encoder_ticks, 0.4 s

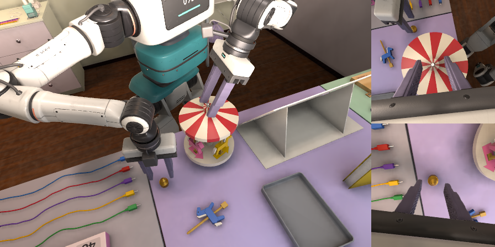R joints 75 83 -88 123 -98 80 -98, 343 -370 67, 0 0 -100, 67 74 0, 52. L joints 79 -6 -66 80 -91 93 -36, 365 -171 218, -20 -35 -91, -87 50 0, 52. Torso joints 329. Base. Camera 643 -498 629, -51 43 -75, 72 69 -9
2902,2994,1047,3444,929,2960,937,52,2952,1984,1296,2961,1018,3106,1640,52,329,0,0,2048

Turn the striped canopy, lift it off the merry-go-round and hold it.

2906,2995,1052,3445,935,2968,936,52,2951,1985,1295,2962,1017,3105,1640,12,329,0,0,2048
